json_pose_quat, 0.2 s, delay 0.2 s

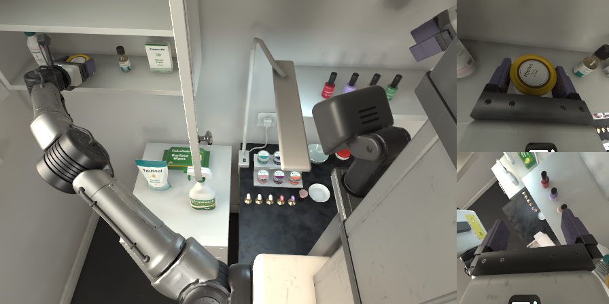R 558 -235 684, 17 62 -76, 91 -40 -12, 94. L 662 691 511, 96 -10 -26, -11 -99 0, 71. Camera -86 199 1059, 61 2 -79, 4 -100 1
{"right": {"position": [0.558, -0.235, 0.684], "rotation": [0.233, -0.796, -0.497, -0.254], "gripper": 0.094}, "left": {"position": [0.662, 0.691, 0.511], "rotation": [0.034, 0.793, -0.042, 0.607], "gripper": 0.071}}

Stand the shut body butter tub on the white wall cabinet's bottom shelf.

{"left": {"position": [0.666, 0.691, 0.505], "rotation": [0.034, 0.792, -0.042, 0.608], "gripper": 0.061}}
